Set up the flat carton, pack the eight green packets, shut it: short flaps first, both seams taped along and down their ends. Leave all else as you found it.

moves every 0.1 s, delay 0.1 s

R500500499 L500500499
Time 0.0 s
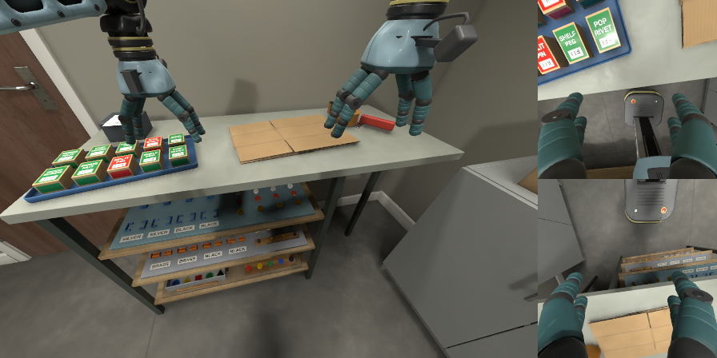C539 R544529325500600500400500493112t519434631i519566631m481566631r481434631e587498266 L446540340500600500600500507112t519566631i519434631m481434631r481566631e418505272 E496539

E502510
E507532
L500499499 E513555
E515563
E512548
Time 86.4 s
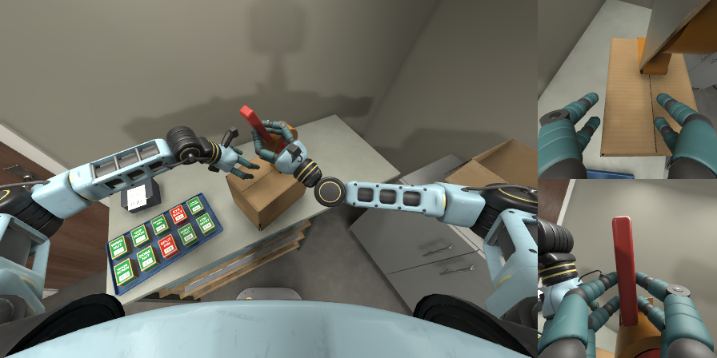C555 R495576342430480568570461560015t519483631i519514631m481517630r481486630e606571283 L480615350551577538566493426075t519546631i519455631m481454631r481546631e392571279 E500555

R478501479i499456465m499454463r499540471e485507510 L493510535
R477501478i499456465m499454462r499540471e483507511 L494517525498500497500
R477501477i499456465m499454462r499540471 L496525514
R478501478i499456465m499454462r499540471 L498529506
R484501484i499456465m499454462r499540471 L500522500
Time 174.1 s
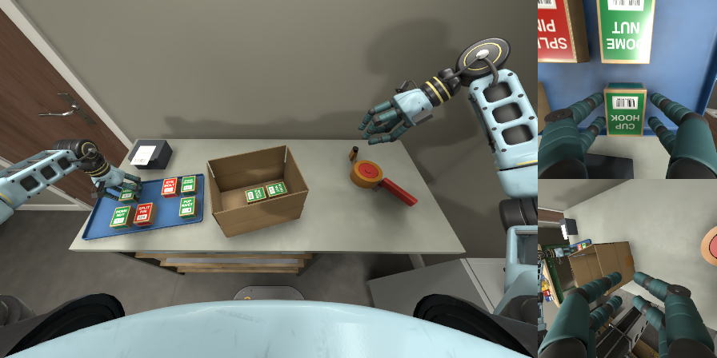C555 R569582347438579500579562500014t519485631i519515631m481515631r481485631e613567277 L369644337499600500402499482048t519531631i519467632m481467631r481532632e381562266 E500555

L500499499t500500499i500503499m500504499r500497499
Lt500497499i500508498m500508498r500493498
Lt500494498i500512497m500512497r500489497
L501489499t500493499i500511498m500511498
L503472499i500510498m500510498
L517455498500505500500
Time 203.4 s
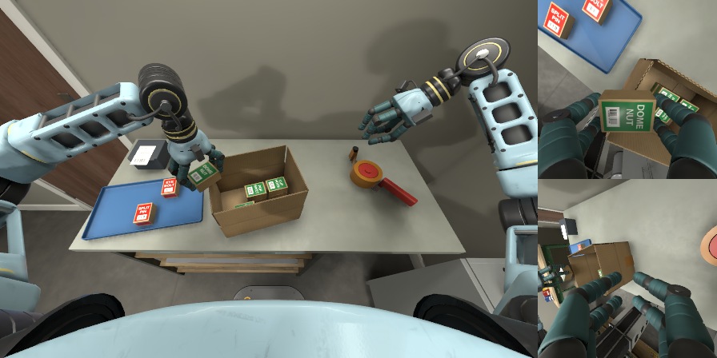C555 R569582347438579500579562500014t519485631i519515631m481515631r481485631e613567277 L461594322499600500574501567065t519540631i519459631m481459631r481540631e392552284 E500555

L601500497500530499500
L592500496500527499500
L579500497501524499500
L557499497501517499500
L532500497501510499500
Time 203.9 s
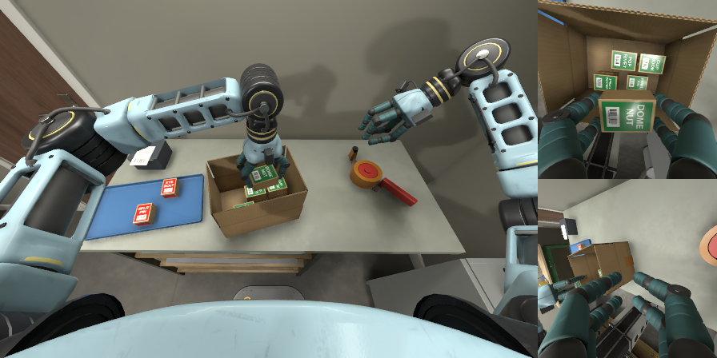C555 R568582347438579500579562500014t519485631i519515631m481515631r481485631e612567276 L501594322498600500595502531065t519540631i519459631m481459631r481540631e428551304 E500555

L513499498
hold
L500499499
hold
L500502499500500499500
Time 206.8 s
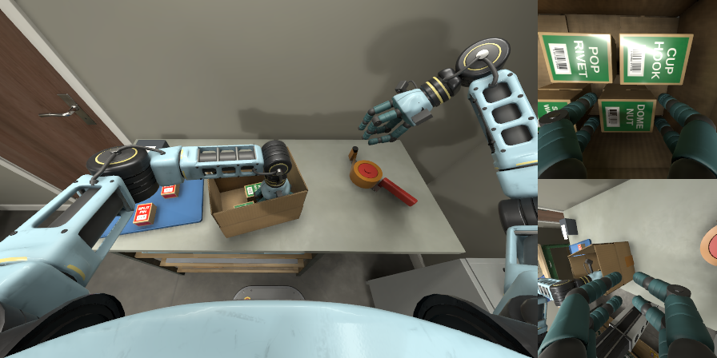C555 R568582347438579500579562500014t519485631i519515631m481515631r481485631e612568277 L505634322501600500596499528078t519547631i519453631m481453632r481547632e431569302 E500555

L499460499
L499444499
L498435499
L498432498
L498431498
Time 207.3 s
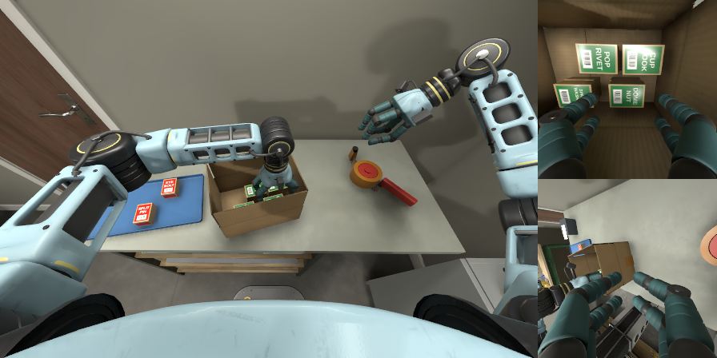C555 R568582347438579500579562500014t519485631i519515631m481515631r481485631e612568277 L505613323501600501596499528078t519547631i519453631m481453632r481547632e430559304 E500555

L498443498
L499465499
L499484499
hold
hold
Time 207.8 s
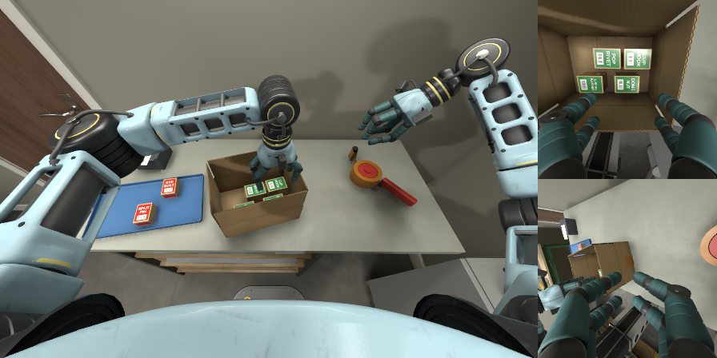C555 R568582347438579500579562500014t519485631i519515631m481515631r481485631e612568277 L505598323501600500596499528078t519547631i519453631m481453632r481547632e430553305 E500555

hold
R488501501 L484491502503506495500t500506501i500494500m500494500r500507500
R476503504 L470482506506511490500t500518501i500482500m500482500r500518500
R465505506 L455474510509516485500t500516501i500482500r500518500
R459506507500500499500 L448469512510518483500t500512499m500487499
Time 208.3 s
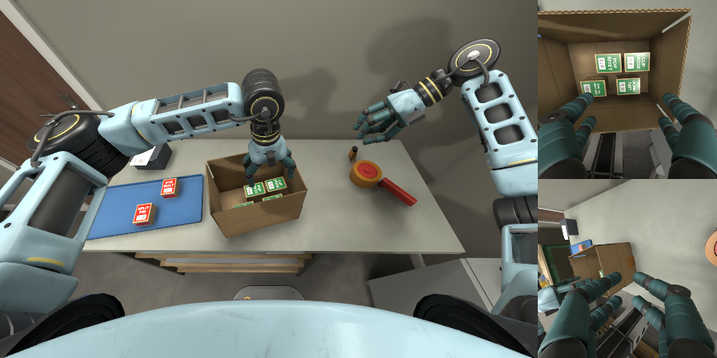C555 R564583348438578500578562500014t519485631i519515631m481515631r481485631e611568278 L499594324508600504598491520099t519559632i519444632m481443632r481557632e423552304 E500555

R457506508 L445467513511519482500r500506499
R458506507 L446467513511519482500
R462506507 L450470512510518483500
R467505506 L456473510509516485500m500499500
R478503504 L470482506506511490500
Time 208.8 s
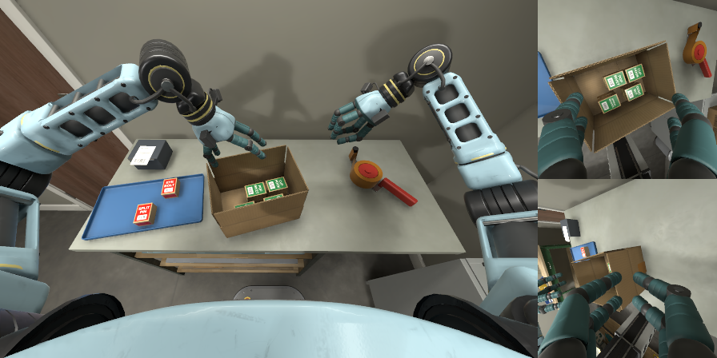C555 R548586352439579500579561500014t519485631i519515631m481515631r481485631e605571284 L479581330536592513593465490112t519566631i519434631m481435631r481566631e397553289 E500555

R488501501
hold
L500499500
hold
hold
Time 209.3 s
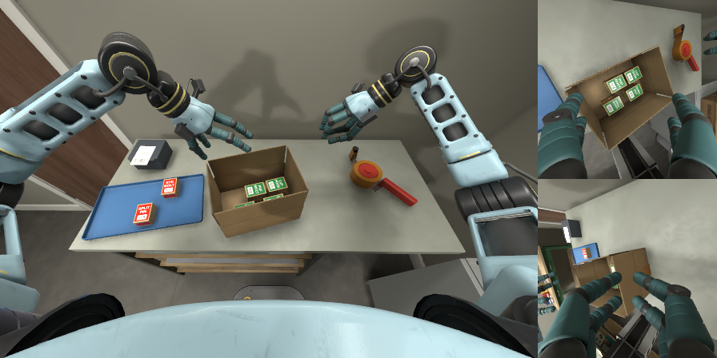C555 R543586353439579500579561500014t519485631i519515631m481515631r481485631e602571286 L473578332543589514590460482112t519566631i519434631m481434631r481566631e390554282 E500555

B499497505
B496490518
B493480535
B490471549
B488465558
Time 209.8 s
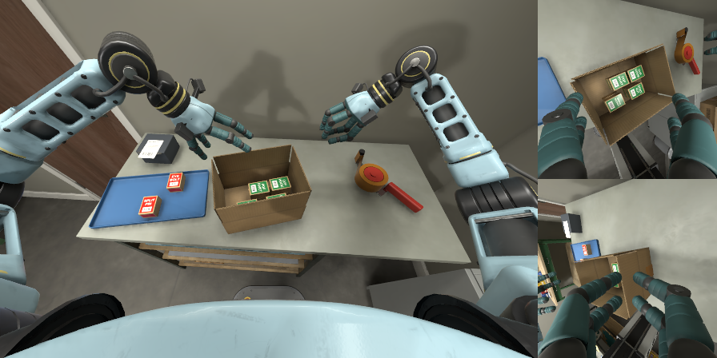C555 R544586353439579500579561500014t519485631i519515631m481515631r481485631e604571284 L474578331543589513590459482112t519566631i519434631m481434631r481566631e391553284 E500555

R504500498 B488464560
B489468555
B491475544
L497501501500500500500 B494485527
B498495510
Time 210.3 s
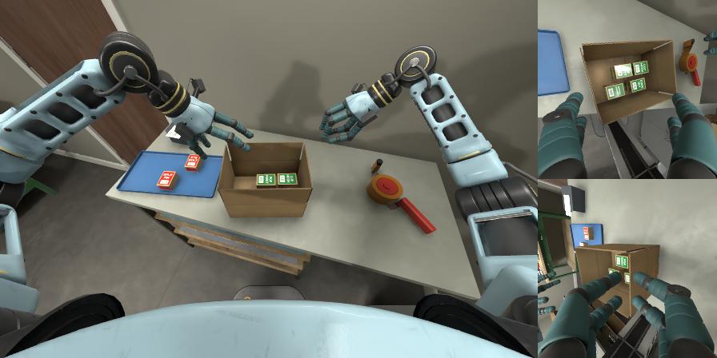C555 R543586353438579500579562500014t519485631i519515631m481515631r481485631e601571287 L473578332543589514590460482112t519566631i519434631m481434631r481566631e389554283 E500555

hold
hold
hold
hold
hold
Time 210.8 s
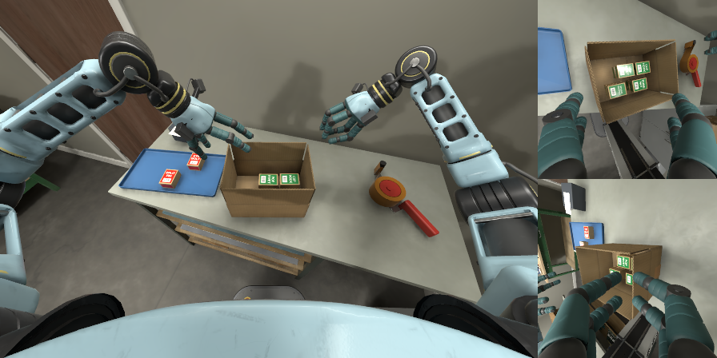C555 R543586353439579500579561500014t519485631i519515631m481515631r481485631e603571286 L473578331543589514590460482112t519566631i519434631m481434631r481566631e391554282 E500555

hold
hold
hold
R501517499 L500516498
R503533498 L502532497
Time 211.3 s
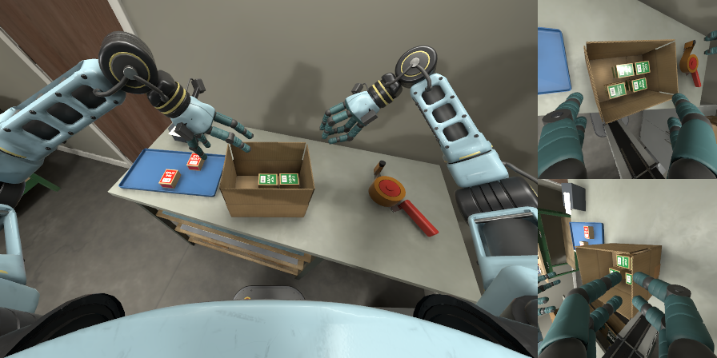C555 R543586353439579500579561500014t519485631i519515631m481515631r481485631e603571286 L473578331543589514590460482112t519566631i519434631m481434631r481566631e390554282 E500555

R502545498 L504543496500499501500
R498546498 L506544497
R492542498500499500500 L508541498
R486536498 L511534498
R478523499500500498500 L519523498
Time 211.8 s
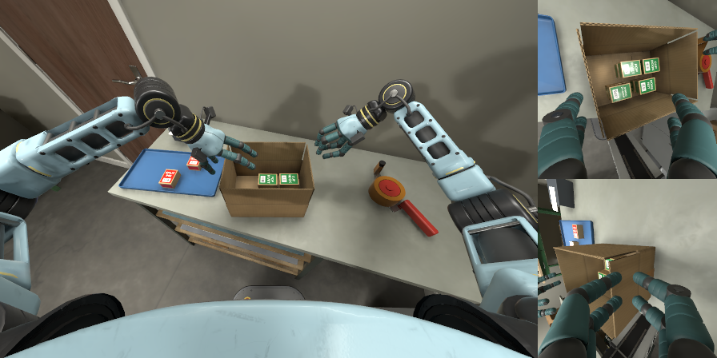C555 R542604353438579500579562500014t519485631i519515631m481515631r481485631e603577283 L475595331542590514590461483112t519566631i519434631m481434631r481566631e390559281 E500555

R471511499501500495500 L527513498
R466504499501500493500 L532508499
R465504499501500492500 L533508499
R464509499500500491500 L532513499
R465514499500500491500t500498501r500498501 L529517499
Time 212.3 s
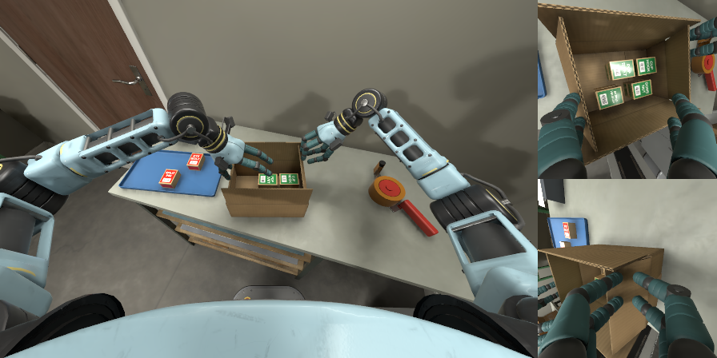C555 R529610353446584500584554500012t519487630i519515631m481515631r481487630e595579288 L488601331541590514591461483112t519566631i519431630m481431630r481566631e398564289 E500555

R469519499500500491500t500497501 L526522499i500504501m500503501
R473523499500500491500t500496502r500497502 L522526499i500504501m500504501
R478525499500500490500r500496502 L517531499i500504501m500505502
R482525499500500490500t499495502 L513533499i500501500
R488518498501500492500 L509530499501500505500i500499500m500504502
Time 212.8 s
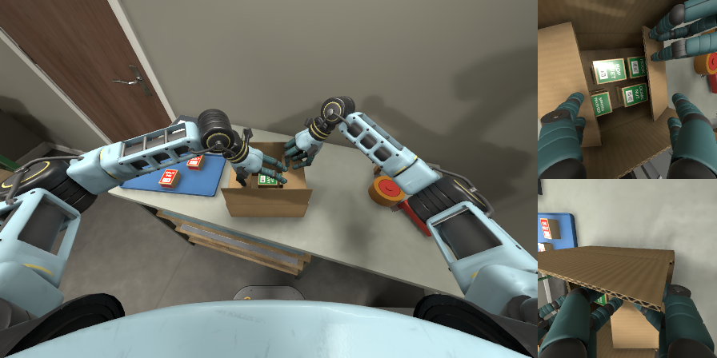C555 R519618353457590500590543500014t519485631i519515631m481515631r481485631e588580292 L497611331541590514591461483112t519566631i519436631m481433630r481566631e404568292 E500555

R492512499500500495500t500500499r500500499 L507525499501500511500
R497505499t500502499r500501499 L506520499500500517500
R499501499500500499500 L507516499500500520500m500503501
R500499499i500500501 L507515499500500522500
R501496499500500499500m500501501 L506514499500500522500
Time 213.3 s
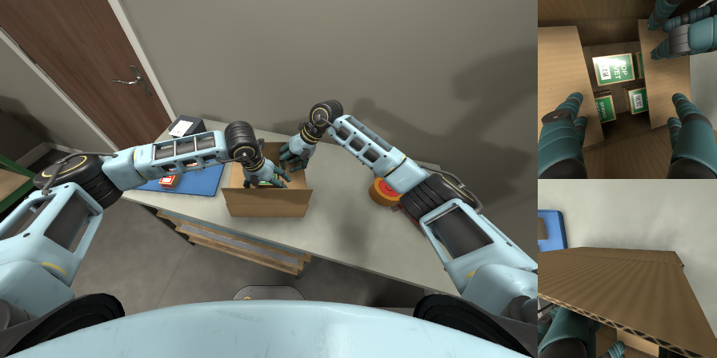C555 R517622353463593500593537500014t518485631i519515631m481514631r481485631e585580293 L500621331518597514597484483112t519566631i519434631m481435631r481566631e417569298 E500555

R505487499500500496500 L504511499501500518500
R509477499500500492500m500502501 L503508499501500513500
R514465499501499486500m500501500 Lm500502501
R516457500503498482500
R514455501505495481500
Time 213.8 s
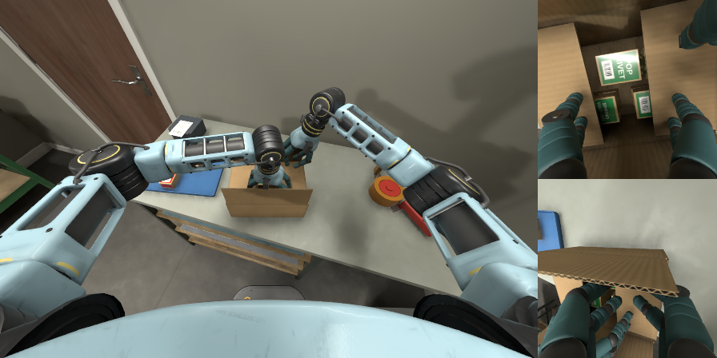C555 R522612353476597501597524502014t518485631i519515632m481516631r481485631e585574296 L501624331500599514598502482112t519566631i519434631m481435631r481566631e427567302 E500555

R510458504507493481500 Lm500501500
R505464510508490483500
R502469519507489486500
R499478531505487491500
R497485538503488496500
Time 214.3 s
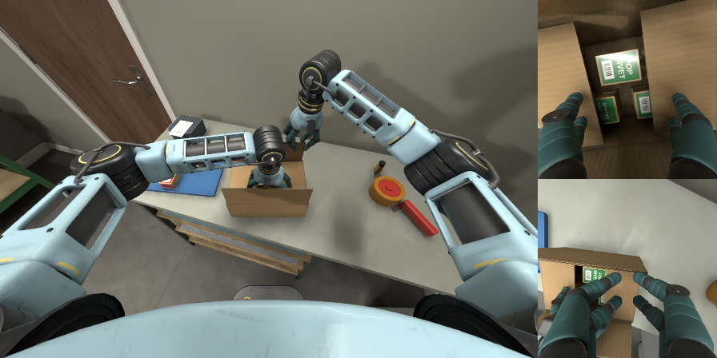C555 R524597359497600509599502516014t518485631i519515632m481516631r481485631e579562302 L501624331500599514598502482112t519566631i519434631m481434631r481566631e427567302 E500555

R498492530502491498500 Lm500501501
R499496516501495500500
hold
hold
R500500499
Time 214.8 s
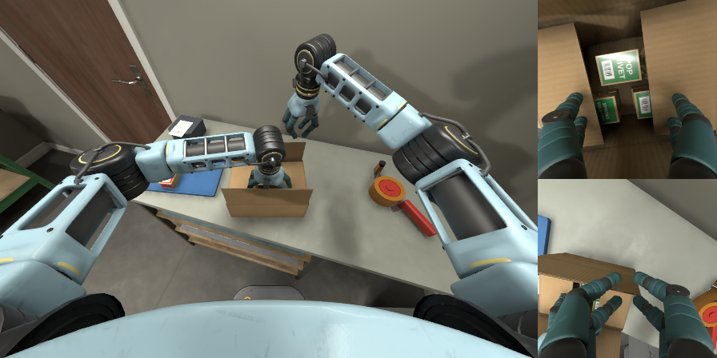C555 R524595367497599510597500524014t518485631i519515632m481516631r481485631e573558304 L501624331500599514598502483112t519566631i519434631m481434631r481566631e427567302 E500555

hold
R499503500
R499509500
R499513500
R500515499
R500512495
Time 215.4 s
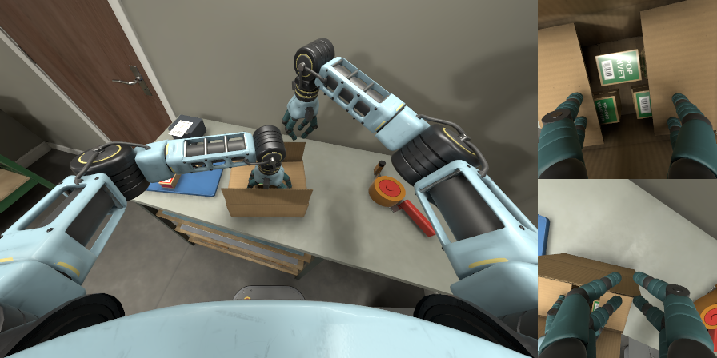C555 R524598367497599510597500524014t518485631i519515632m481516631r481485631e573560304 L501624331500599514598502483112t519566631i519434631m481434631r481566631e427567302 E500555

R500508489e504510498
R500505482499500499500
R501506478498501499500r500499501 Lm500500499
R501509475
R501513472497500499500m500499500
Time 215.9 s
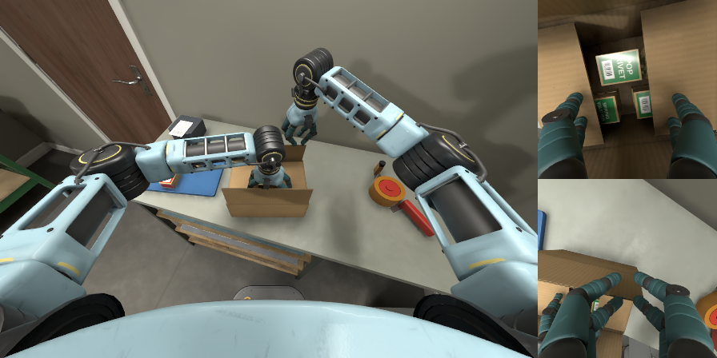C555 R524601363498600509597500524014t518485631i519515632m481516631r481486630e576563303 L501624331500599514598502483112t519566631i519434631m481434631r481566631e428567302 E500555

R501518470497500499500r500498502
R501522471496500499500
R501526475r500498502 Lm500500501
R501529479497501499500r500497502
R501533484497501499500
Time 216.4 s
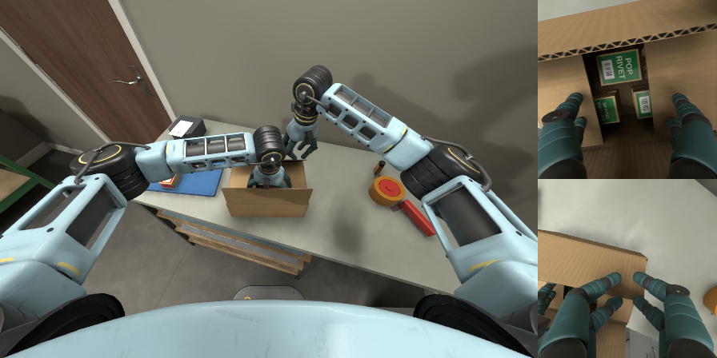C554 R523608351498600505597500524014t518485631i519515632m481515631r481486631e582569300 L501624331500599514598502483112t519566631i519434631m481434631r481566631e427567302 E500555

R501534489497501499500
R501534494497500499500
R500532497498500499500r500498502
R501519499499500499500 L497494500
R504497499 L494481500
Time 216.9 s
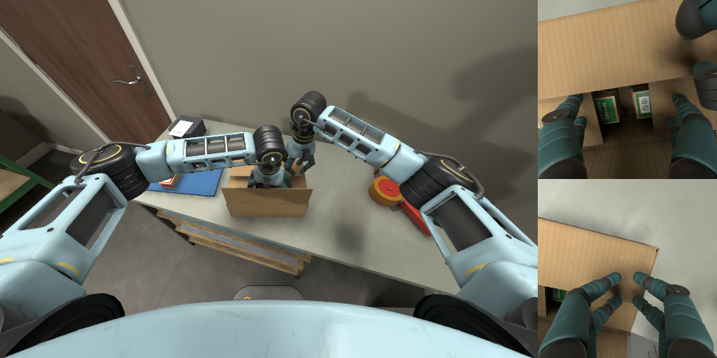C555 R524619347499600501597500524014t518485631i519515632m481515631r481485631e582573298 L501624331500599514598502482112t519566631i519434631m481434631r481566631e427567302 E500555

R506477498r500498501 L489466501500500500500i500498499
R507462495 L485456503
R506453490e510477504 L480450505
R506449484r500500499e513466505 L475446507
R501453476498500499500r500501499e514460504 L467450510503503499500
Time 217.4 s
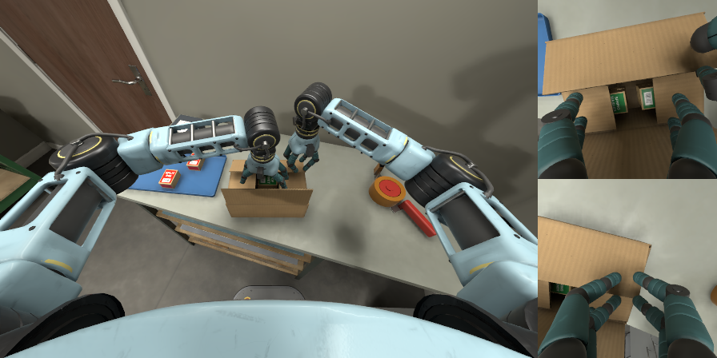C555 R526611346500600501597500524014t518485631i519515632m481515631r481483633e585569297 L496611332500599514598502483112t519566631i519434631m481434631r481566631e423561302 E500555

R495463465496500499500e511462503 L457459513506507497500
R487475455494500499500r500501499e508465502 L448470515509512495500
R481485448493500498500e503474502 L441479516511515493500
R474491446492500498500e493484505 L437483516513517493500
R468494448493500498500e484485508 L436485516514518492500
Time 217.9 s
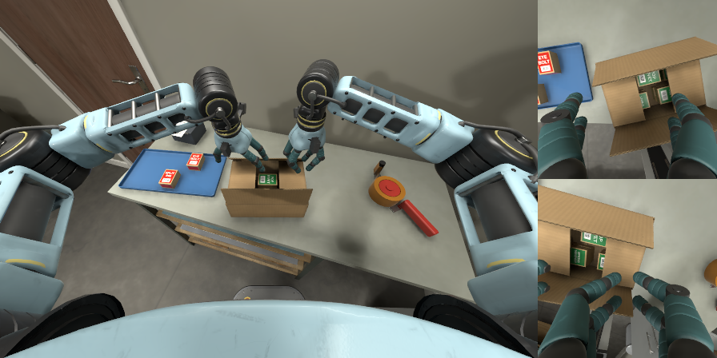C555 R522596329501600496597500524014t518485631i519515632m481515631r481485631e589553299 L476594339510597524595498469112t519566631i519434631m481434631r481566631e400555291 E500555

R463497454e478487510 L439487515514517493500
R461499461 L444488514513516493500
R468500471 L457491511510512495500
R481500483 L474494506
hold
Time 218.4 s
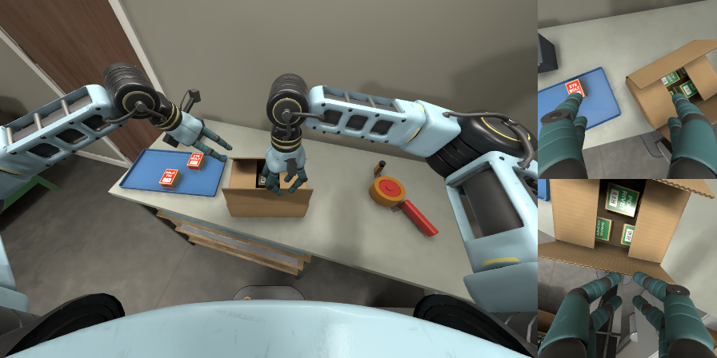C555 R509596314503600491597499524014t518485631i519515632m481515631r481485631e582550303 L455589345525590536586496449112t519566631i519434631m481434631r481566631e385554275 E500555

L499499500
hold
hold
hold
hold
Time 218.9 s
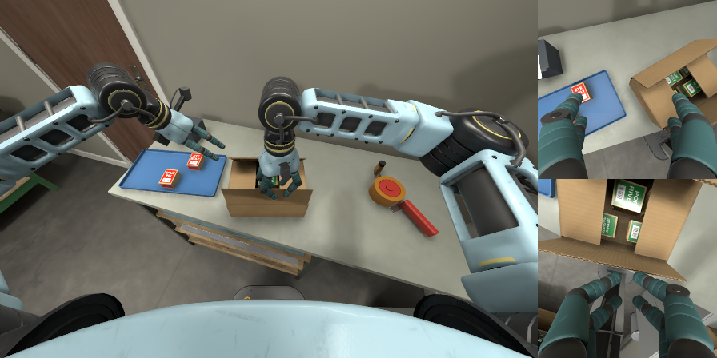C555 R507596312503599490597500524014t518485631i519515632m481515631r481485631e580550303 L452589346527589537585497447112t519566631i519434631m481434631r481566631e383554272 E500555

L502500499
hold
hold
hold
hold
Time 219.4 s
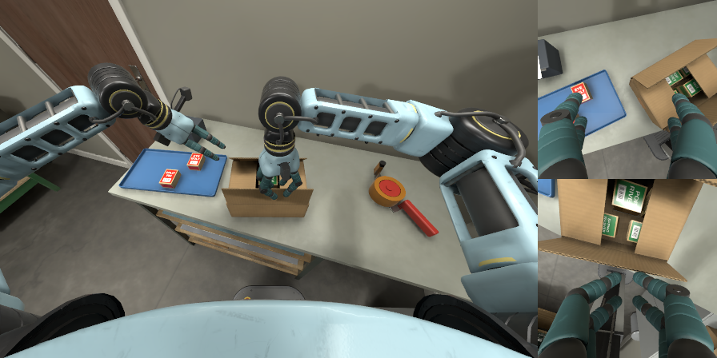C555 R507596312503599490597500524014t518485631i519515632m481515631r481485631e580550303 L452589346527589537585497447112t519566631i519434631m481434631r481566631e383554272 E500555

R502505498 L501499498
R503510498499500501500
R503513498
R502513499
R501510505501500500500
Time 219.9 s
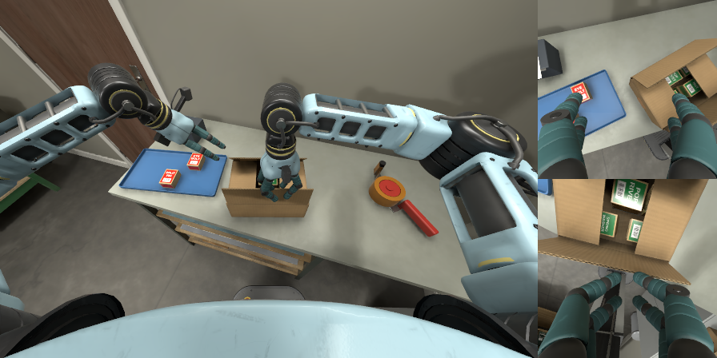C555 R507599312502599489597500524014t518485631i519515632m481515631r481485631e581552303 L452589346527589537585497447112t519566631i519434631m481434631r481566631e383554273 E500555

R501506512
R501506518502500500500
R500507522502500501500i500501500
R500511526502500501500
R501515528502500501500
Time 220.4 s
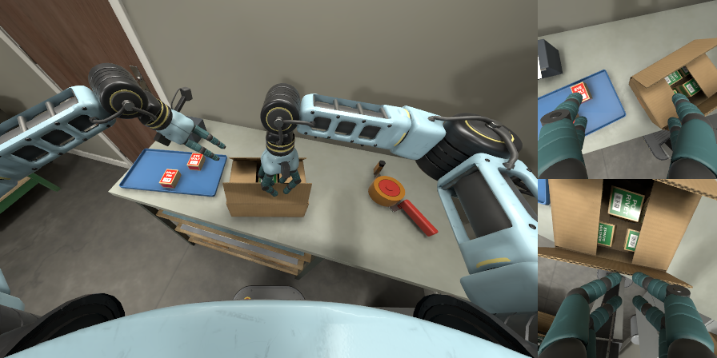C554 R507601320502600492597500524013t518485631i519515630m481515631r481485631e580553304 L452589346527589537585497447112t519566631i519434631m481434631r481566631e383554273 E500555

R501519528503500501500t501500500i500501501
R501523526503500501500
R501527522503500501500i500501502
R501530517503500501500
R501532512503500501500
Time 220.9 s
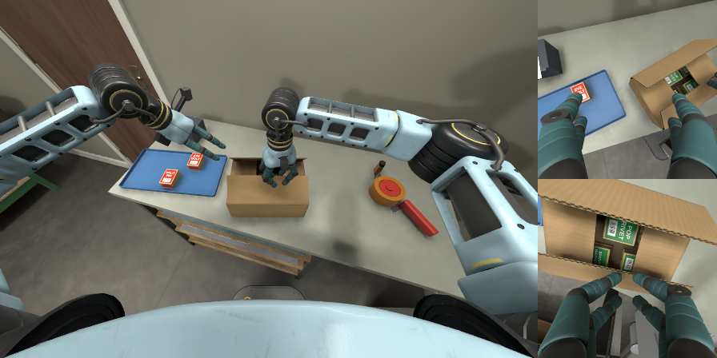C555 R507610330501600496597500524013t519485631i519515631m481515631r481485631e578556303 L452589346527589537585497447112t519566631i519434631m481434631r481566631e383554273 E500555

R501534507503500501500
R501533502
R501528498502500501500i500502501
R501508492
R502485486
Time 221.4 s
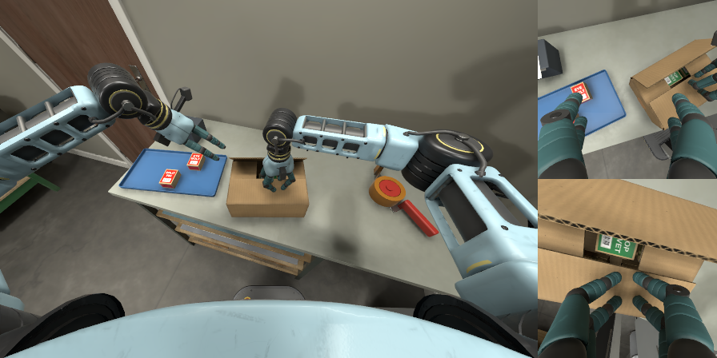C555 R507621332500600499597500524013t519485631i519515631m481515631r481485631e578560303 L452589346527589537585497447112t519566631i519434631m481434631r481566631e383554272 E500555

R506467483
R512457482
R522452485 L504499498500501500500
R532451489 L509499498501502499500
R540458492 L524498495504505498500
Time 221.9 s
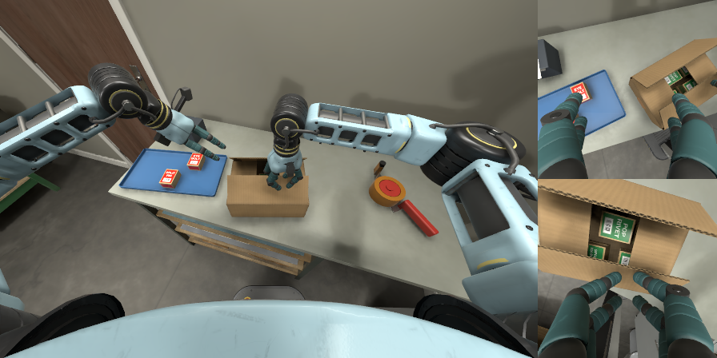C555 R513604326500600500597500524015t519485631i519516632m481515631r481485631e586553301 L453589345528589537584496446112t519566631i519434631m481434631r481566631e384554273 E500555

R546467495i500500499 L542497492507509496500
R550477497i500499499 L560496487510513495500
R553485498 L571495485511515493500e517505523
R550489498 L570495485511515493500e521506525
R542492498 L561495487510513493500
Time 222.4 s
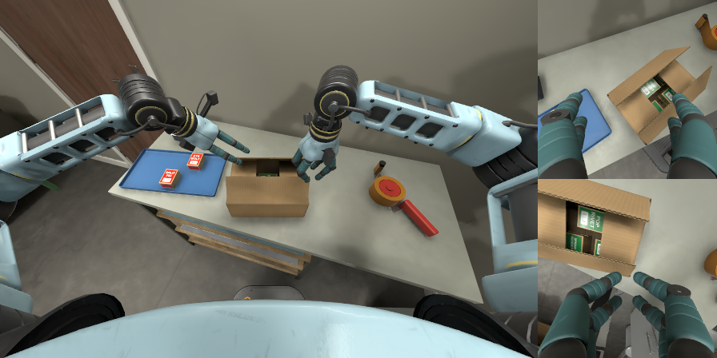C555 R533595325499600500597501524014t519485631i519515631m481515631r481485631e602550292 L476587341540581542574499432112t519566631i519434631m481434631r481566631e389556280 E500555

R527495498 L541496491507509495500
R513497499
hold
hold
hold
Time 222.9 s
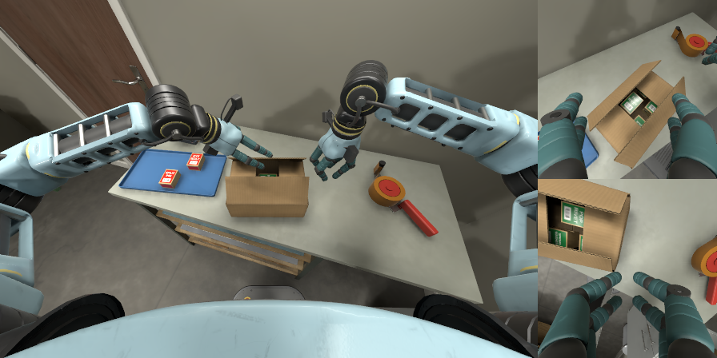C555 R540593325500600500597500524014t519485631i519515631m481515631r481485631e606549288 L486586340547577544568500427112t519566631i519434631m481434631r481566631e392558284 E500555

hold
hold
R514507503499512501500t500494500i500506500m500506500r500494500 Lt500494500i500506500m500506500r500494500
R528515507497525501500t500486500i500514500m500514500r500486500 Lt500488500i500513500m500512500r500488500
R541521509495536501500r500487500 Lt500488500r500488500
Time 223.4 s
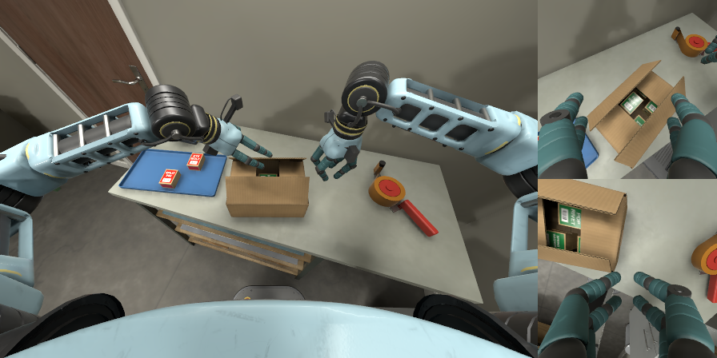C555 R542595325499600499598501518019t519482631i519517631m481517631r481482631e607550288 L486586340547577544568500427111t519563631i519436631m481437632r481564631e392558284 E500555

R548524509494541500500 Lt500489500i500512500m500510499r500489500
R551524506495543499500 Lt500496500i500505500m500510500r500490500
R552523504495543497500 Lt500495500i500505500m500504500r500496500
R551520500496543496500 Lt500496500i500505500m500504500r500496500
R550518497496543495500 Li500506500m500505500r500495500
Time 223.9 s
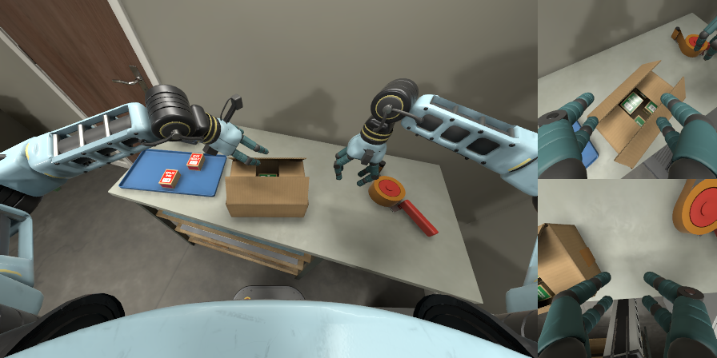C555 R564605329497600491588499453042t519471631i519529631m481529631r481471631e616553276 L486586340547577544568500427083t519549631i519450631m481451632r481550631e392558284 E500555

R549515494497543494500 Lt500486500i500522500m500522499r500478499
R547512492497543494500 Lt500495500i500507500m500507500r500493500
R545509491498543494500 Lt500501500i500497500m500497500r500503500
R542506490498544493500
R539503490499544493500
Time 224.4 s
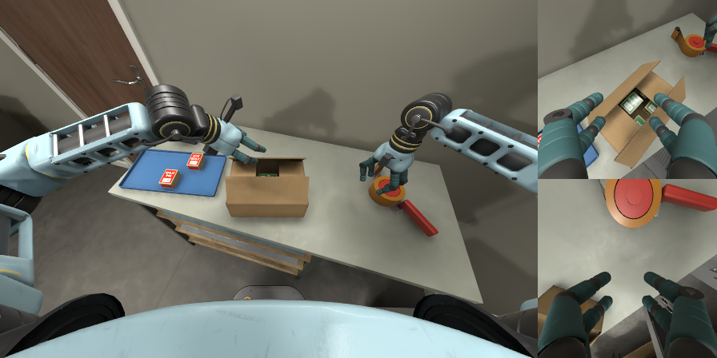C555 R584611326498599489542490410042t519471631i519529631m481529631r481471631e622553265 L486586340547577544568500427072t519545631i519456632m481457632r481544632e392558284 E500555

R537502490499543492500
R536502490500543492500
R535503491500543492500
R536504493500543492500
R536506494499543492500
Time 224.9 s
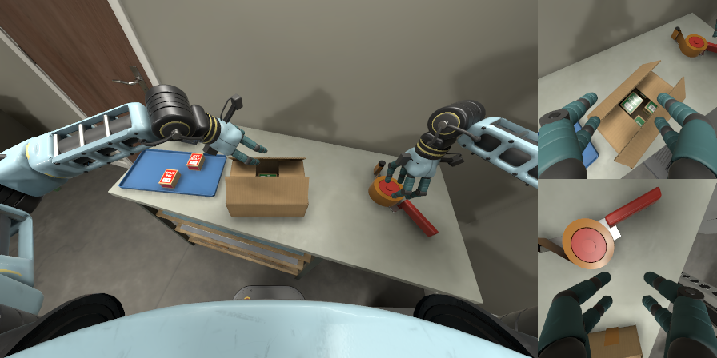C555 R600612323502599488479489403042t519471631i519529631m481529631r481471631e625552257 L486586340547577544568500427077t519546631i519453631m481453632r481547632e392558284 E500555

R538508495499543492500
R539511495499543491500
R541513494499543490500
R541514493499542490500
R540515492499540491500
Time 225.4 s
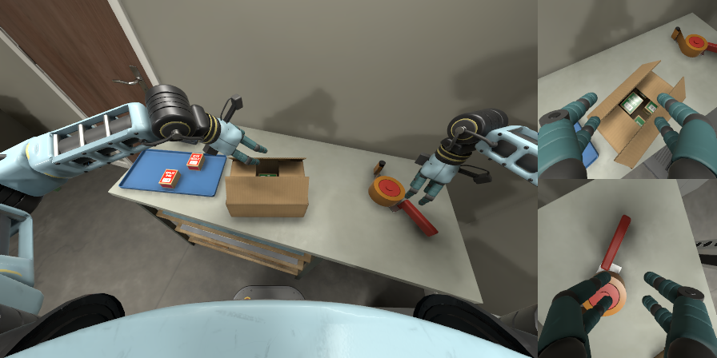C555 R615617321505599484429492430042t519471631i519529631m481529631r481471631e626552255 L486586340547577544568500427077t519546631i519453631m481453632r481547632e392558284 E500555

R536514492499536491500
R524510494499525494500
R512505496499513496500
R503501498
hold
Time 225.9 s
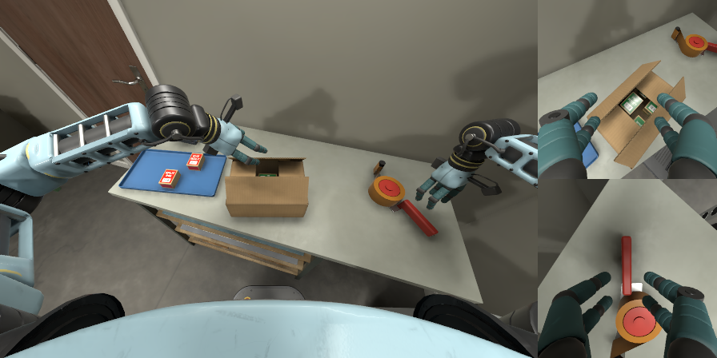C555 R627621319507598480407499464042t519471631i519529631m481529631r481471631e626553254 L486586340547577544568500427077t519546631i519453631m481453632r481547632e392558284 E500555

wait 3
R498499499
L498500499
R498498499
hold
hold
